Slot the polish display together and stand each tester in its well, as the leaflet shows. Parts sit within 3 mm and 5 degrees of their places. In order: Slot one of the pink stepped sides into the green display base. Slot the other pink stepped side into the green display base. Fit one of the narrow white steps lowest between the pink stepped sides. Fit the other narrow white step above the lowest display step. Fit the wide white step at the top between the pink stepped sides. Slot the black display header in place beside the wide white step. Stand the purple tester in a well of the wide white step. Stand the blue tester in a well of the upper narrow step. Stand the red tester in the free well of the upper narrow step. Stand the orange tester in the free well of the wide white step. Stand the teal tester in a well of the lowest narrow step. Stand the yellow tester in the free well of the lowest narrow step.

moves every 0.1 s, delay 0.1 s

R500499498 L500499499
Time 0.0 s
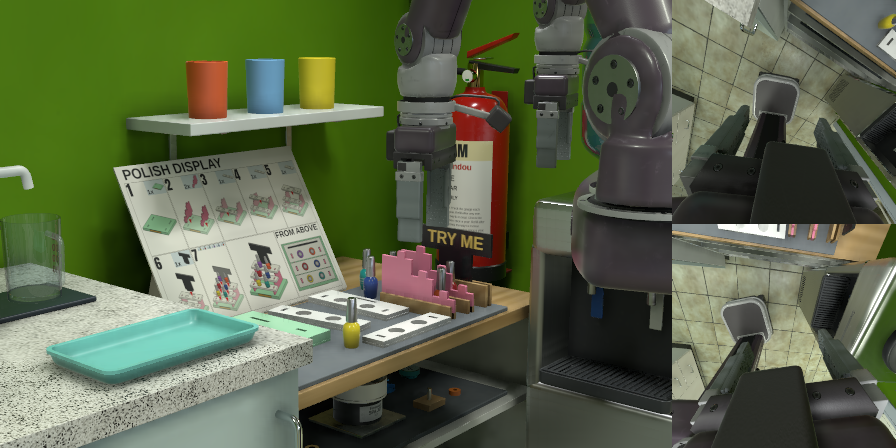C511 R581551632500600500539500592094e599441590 L527563555500600501540499592094e549451518

R498499496
R494499492
R486499484
R477499476
R468499468
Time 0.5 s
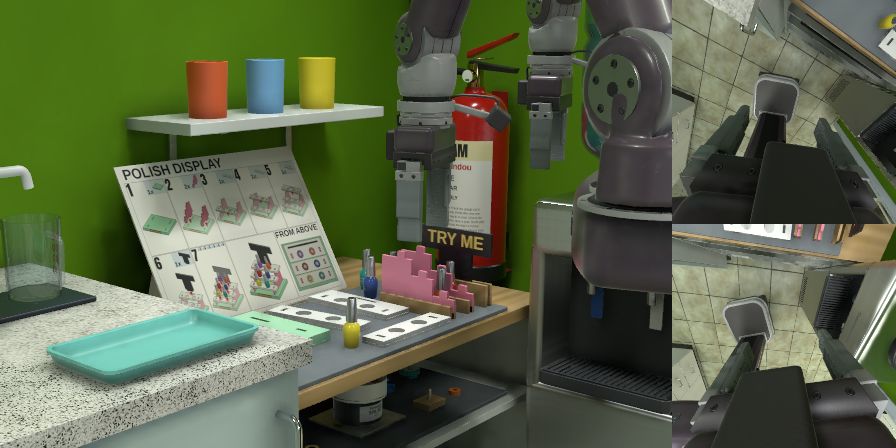C511 R575551626500600500539500592094e597440587 L527562555500600501540500592094e549451518

R462498461
R462499460
R466499464
R474499472
R483499481
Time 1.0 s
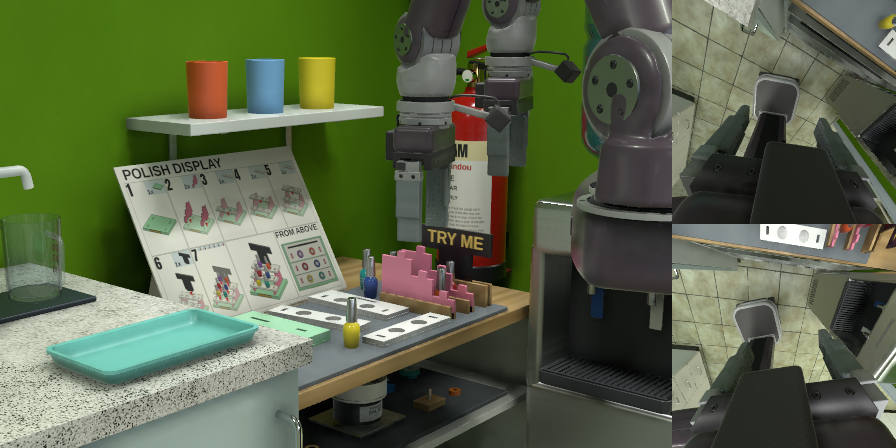C511 R558551608501600501539499592094e591440580 L527563555500600501540500592094e549451518

R491499489
hold
hold
hold
hold
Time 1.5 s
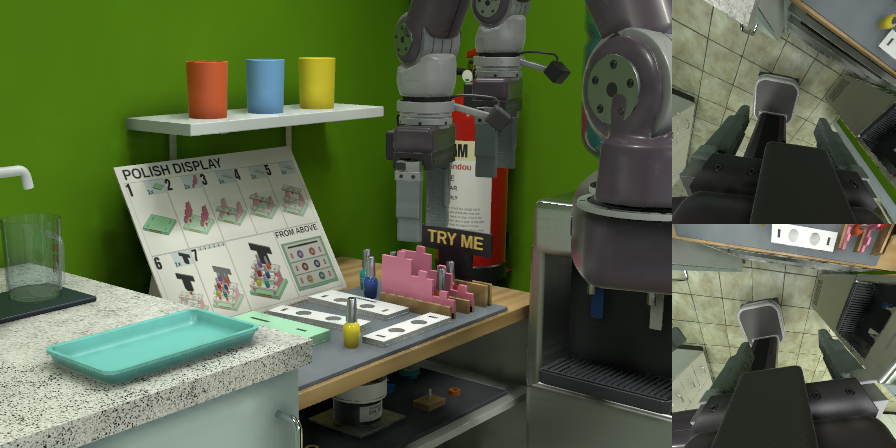C511 R555551606500600500539500592094e590440579 L527563555500600501540500592094e549451518

hold
R501499498
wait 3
R500496499 L501497498
R500489499e501490499 L501490498e500490499
R501480499e500481499 L501481499e500482500
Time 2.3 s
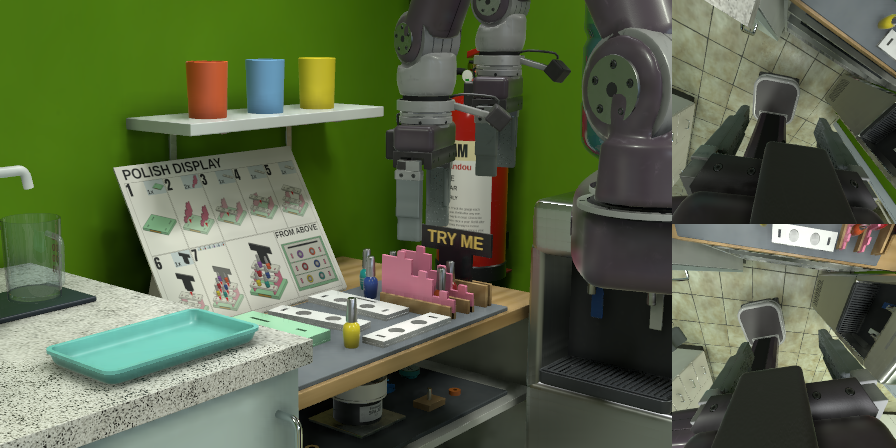C511 R555549606500600499539501592094e591439579 L527561555500600501540500592094e549450517

R501475498e500476500 L501475499e500476500
R501474498e501476499 L501474499e501476499
R501476499e500477500 L501476499e500477499
R501483499e497480502 L501483499e499481502
R500492499e497489502 L500491499e498490502
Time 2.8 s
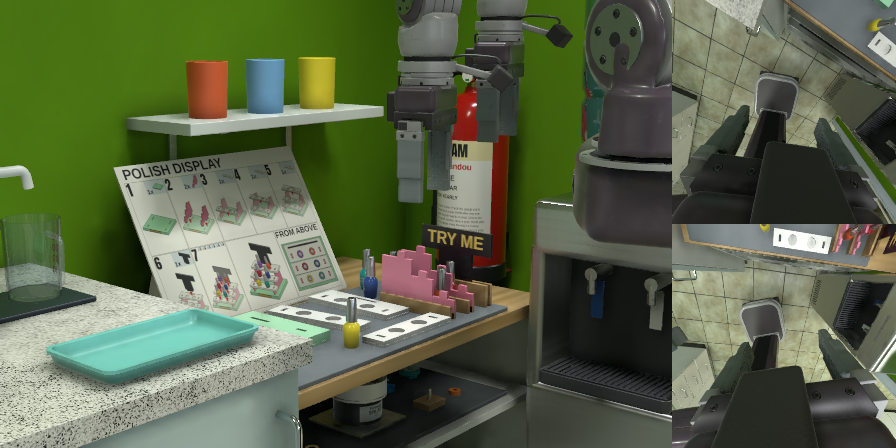C511 R556537606500600500539500592094e591427579 L527549555500600501540500592094e549438517

hold
hold
hold
L501499498
hold
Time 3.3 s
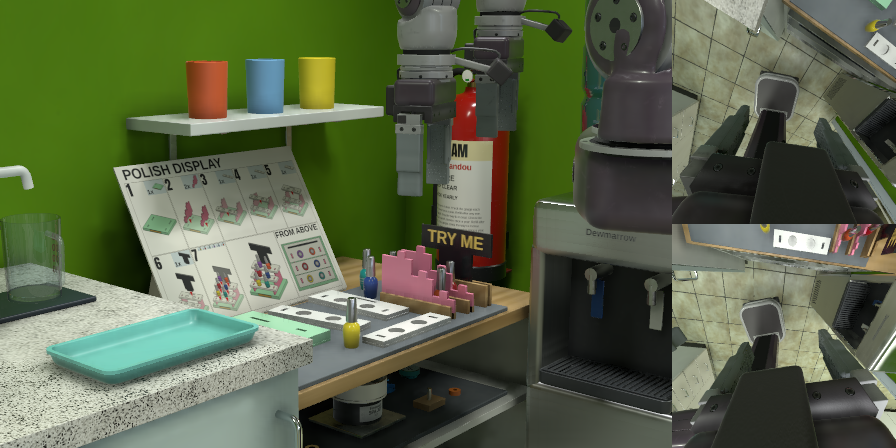C511 R555537606500600500539500592094e590426579 L527549555500600501540500592094e549438518

B505497496
B514490490
B525483482
B534476475
B542470469
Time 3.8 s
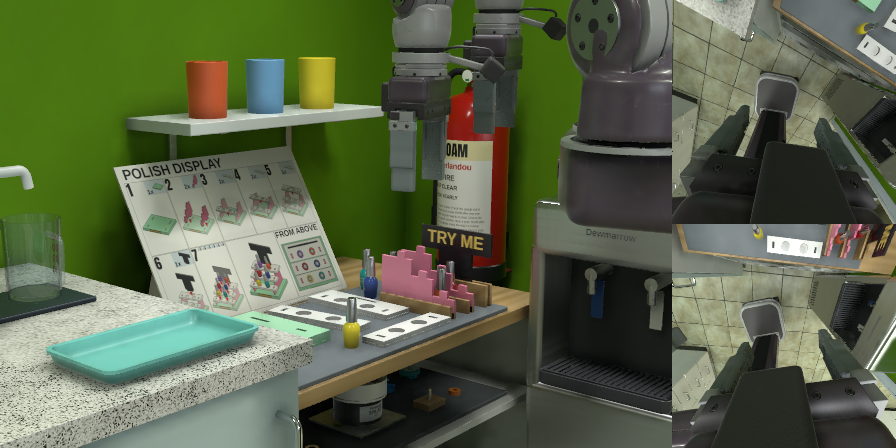C511 R554537619500600500544500590094e588426589 L523549570500600501545499589094e543438529

B548466464
B552463461
B554461459
B555460459
B553461460
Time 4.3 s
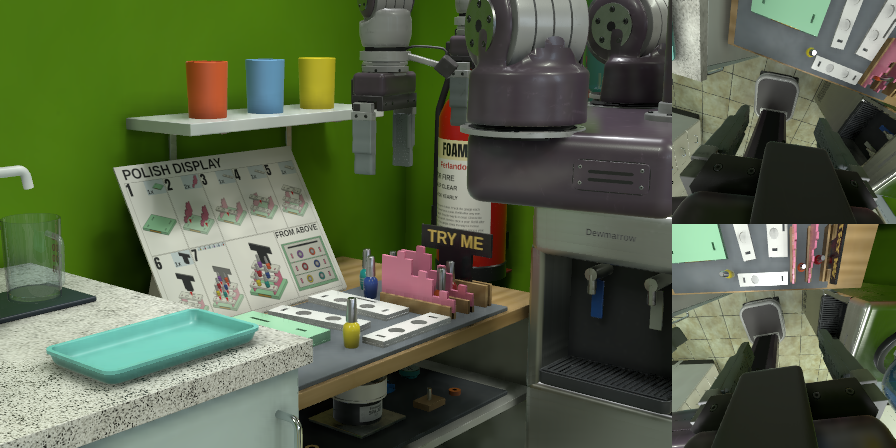C511 R553537656500600500556500583094e582426620 L515549612500600501557499582094e530438567

B549464463
B544469467
B537474472
B528480479
B518488487
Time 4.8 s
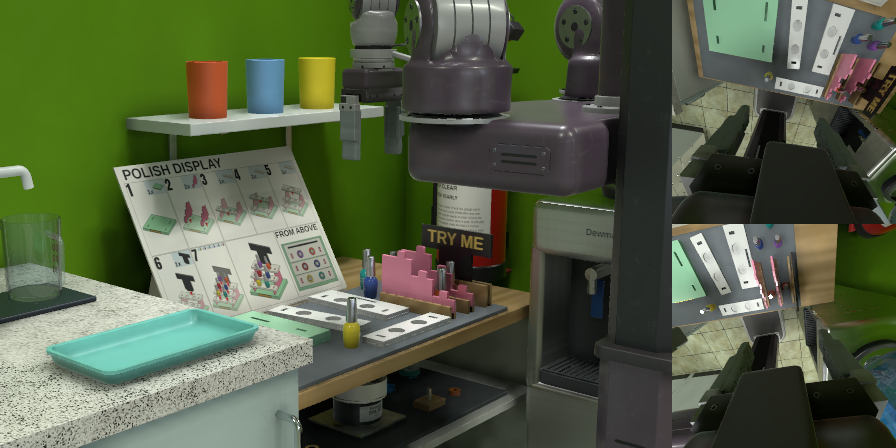C511 R555537680500600499564501577094e582426644 L513549640500600500565500576094e524437597

B508495494
hold
hold
hold
hold
